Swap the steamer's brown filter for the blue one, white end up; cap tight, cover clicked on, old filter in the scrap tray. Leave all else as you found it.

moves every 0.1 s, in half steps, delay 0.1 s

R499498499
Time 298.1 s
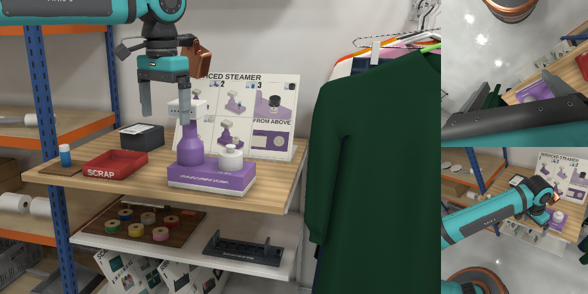C517 R469549455500600500426500567110

E492490
E472467
E450441
E438426
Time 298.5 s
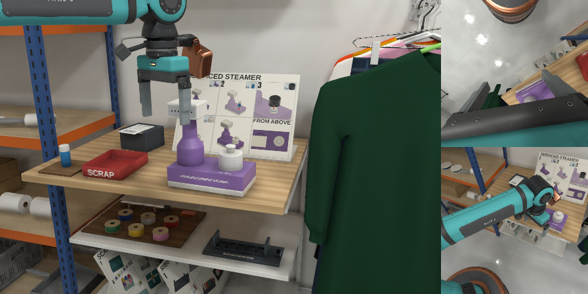C517 R469549455500600500426500567110

E445434
hold
hold
hold
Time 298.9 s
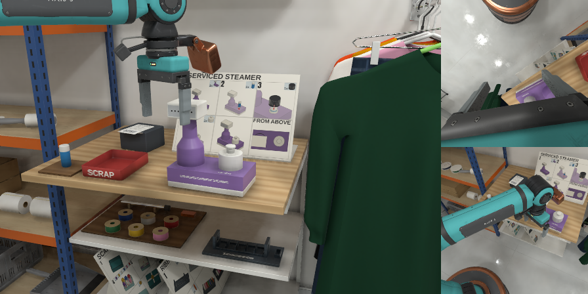C517 R469549455500600500426500567110

hold
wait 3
E499505
E497524
E492556
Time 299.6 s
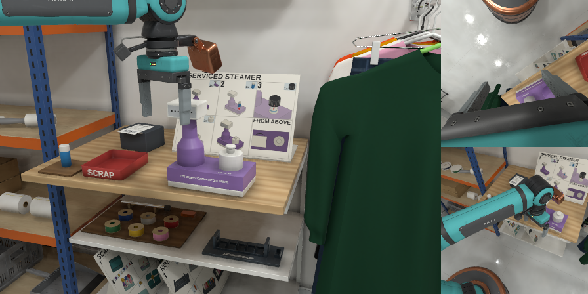C517 R469549455500600500426500567110

E487590
E482618
E480633
E480633
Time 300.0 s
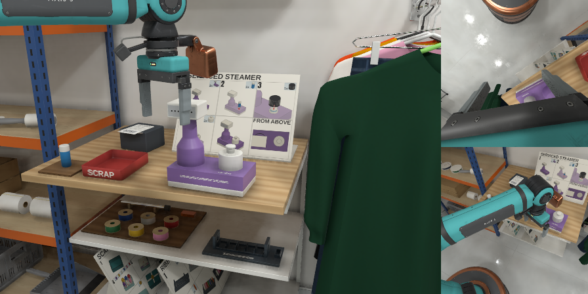C517 R469549455500600500426500567110

E482618
E487590
E492554
hold
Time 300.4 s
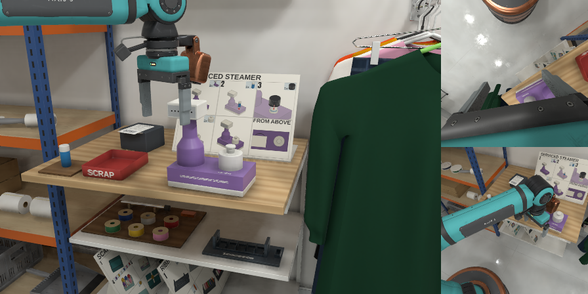C517 R469549455500600500426500567110

hold
hold
hold
hold
hold
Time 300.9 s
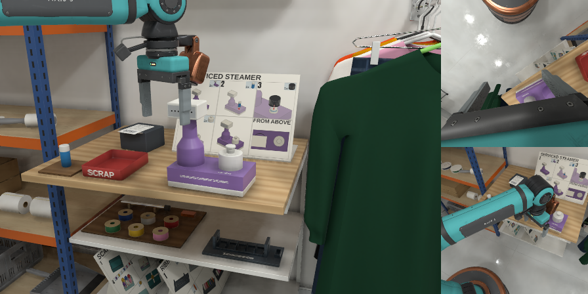C517 R469549455500600500426500567110

R515504502500496500500
R535510509500492500478
R562520525500484500500
R584530541500478500500
R596536555500476500500
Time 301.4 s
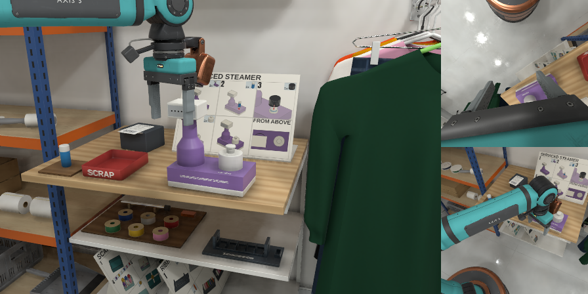C517 R475551457500600500422500563088

R600538566502474499500
R596538574502474499500
R591538581502474499500
R585538588501474497500
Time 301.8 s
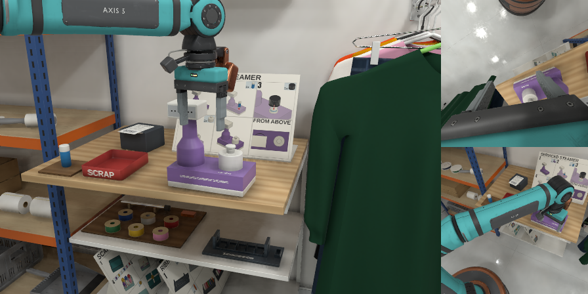C517 R491557468500600500414500551088

R580540595499474498500
R570540603500476500500
R559538609500476500500
R545536613502476499500
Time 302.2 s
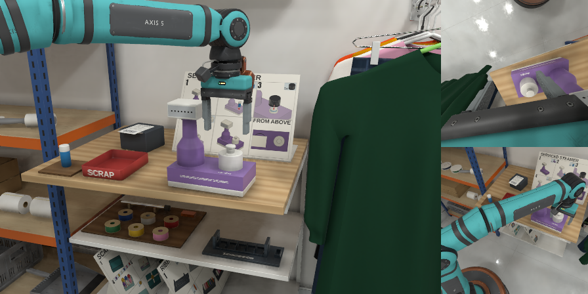C517 R504564484500600500408500538088

R533532610502478499500
R520526593502482499500
R512518570502486499500
R506508540
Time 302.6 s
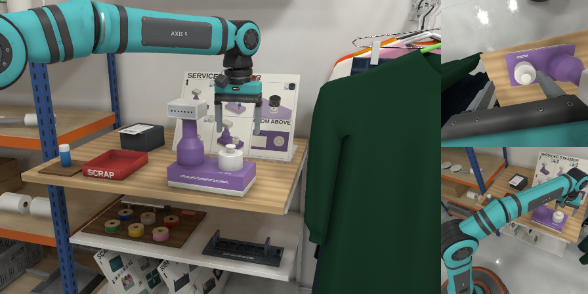C517 R510569501500600500404500527088

R501502518
hold
hold
hold
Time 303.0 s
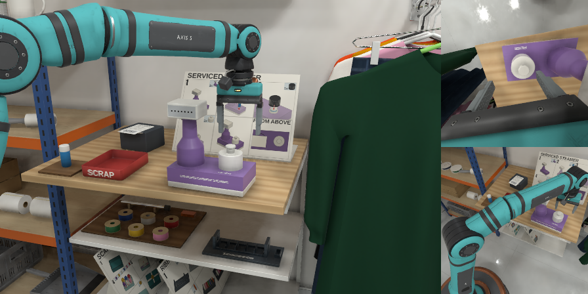C517 R511570504500600500403500525088

hold
hold
R498496499
R496494499
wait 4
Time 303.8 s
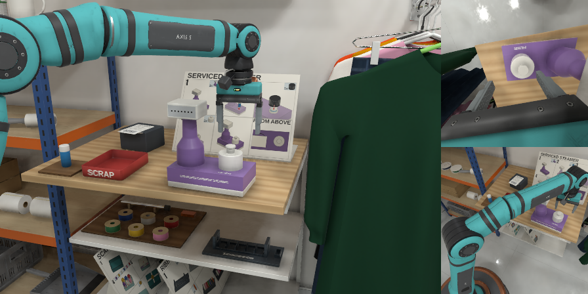C517 R511570504500600500403500525088

R486508502
R474522504498502499500
R467540506
R469556506
R478566504500502500500
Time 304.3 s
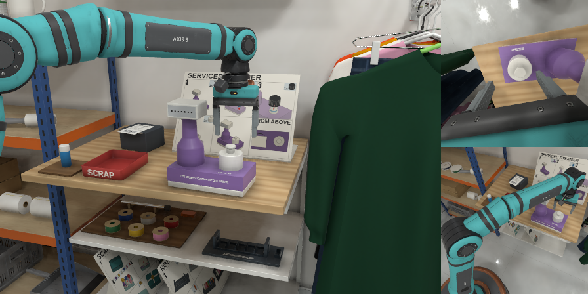C517 R507574505500600500403501525088

R488574501
R494572500
R498568499
R498554499
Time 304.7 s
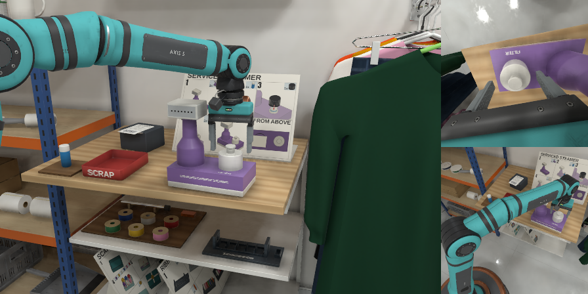C517 R505586506500600499403500526088

R498540499
R498522499
R498510499
hold
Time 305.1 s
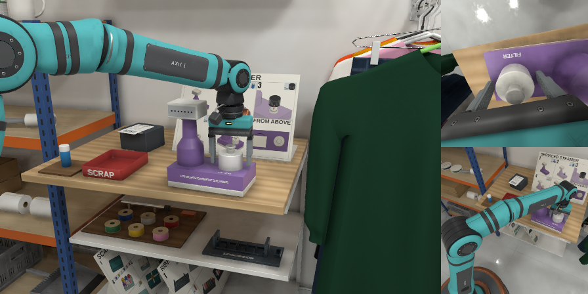C517 R505593506500600500403500526088

R499498498500500500460
R499498498500500500460
R499498498500500500460
R500498500500500500460
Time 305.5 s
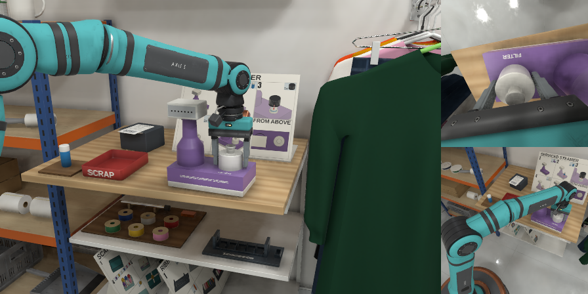C517 R505593505500600500403500526065

R500498500500500500490
R500496500501500504490
R500494500502500506490
R498490501505500509500
R498486501505500511500
R498480501
R499478498
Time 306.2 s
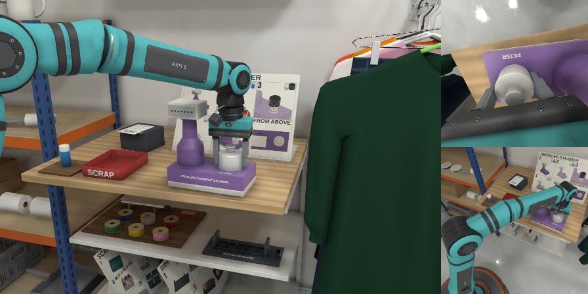C517 R505592506497600501403496526065

R498462499500500500500
R498444499498500494500
R498428499495500491500
R498424499495500491500
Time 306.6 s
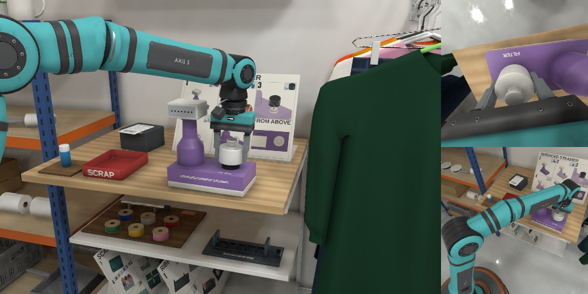C517 R505586505496600501404496526065

R498442501
R500468500499500496500
R500486500
hold
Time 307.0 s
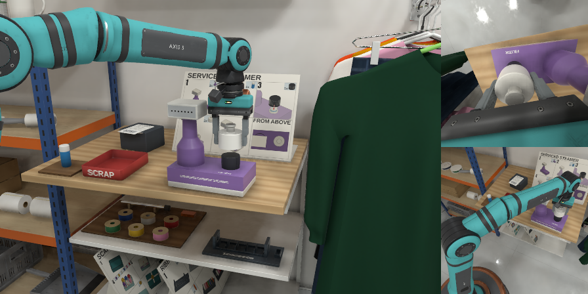C517 R505578506500600500403500526065

hold
hold
R502478499
R510460506500502500500
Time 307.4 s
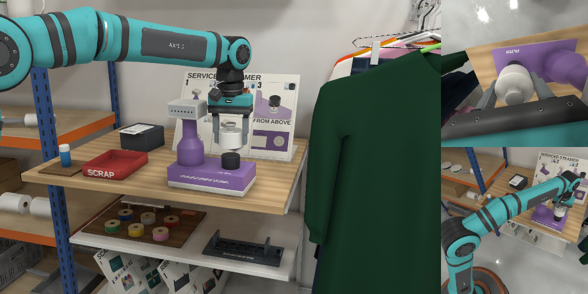C517 R505577506500600500403500526065

R534446520500506500500
R561448535500508500500
R589470550500510500500
R605496559500510500500
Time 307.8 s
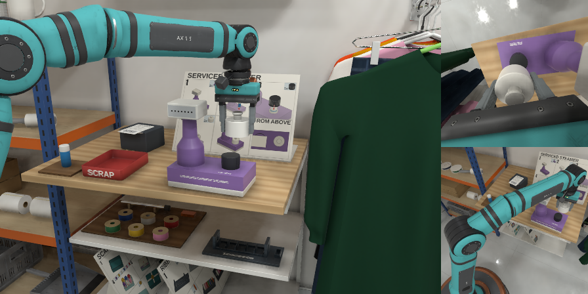C517 R513569510500600500405500530065

R609530560500510500500
R604560554500510500500
R585590538502510499500
R564610519501508497500
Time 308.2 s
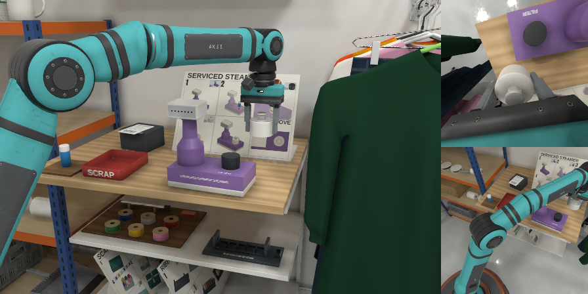C517 R530577519499600500406499535065

R533622498501506497500
R509626486
R495616483
R493598488
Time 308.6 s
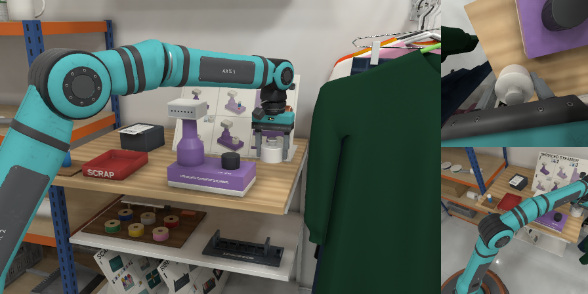C517 R535598519500600500407500538065

R493572494
R497550497
R497526499
R497510499
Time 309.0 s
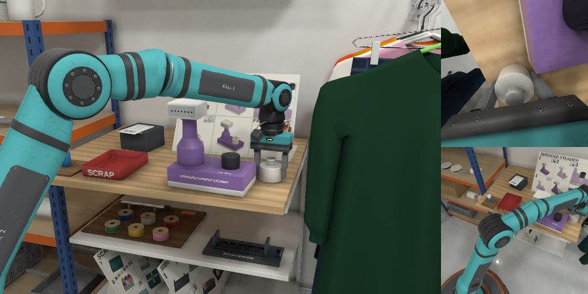C517 R534608518500600500407500538065

hold
hold
R497500499500500500523
hold
hold
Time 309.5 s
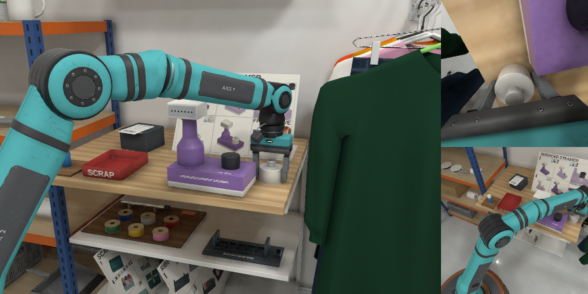C517 R534609518500600500407500538088

hold
R498486501
R498468501
R496440500500508500500
